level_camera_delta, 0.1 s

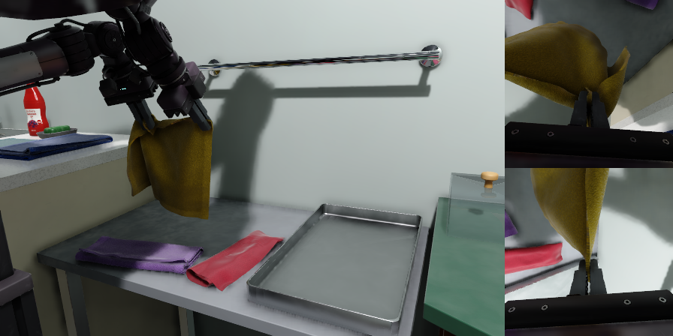R -106 101 809, 37 78 50, 28 -61 74, 3. L -253 105 883, 20 89 42, -98 15 15, 5. Base. Camera 1104, -1 25 97, 100 4 0

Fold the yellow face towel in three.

R501514502497501505501 L500517502496500502499 B500500500
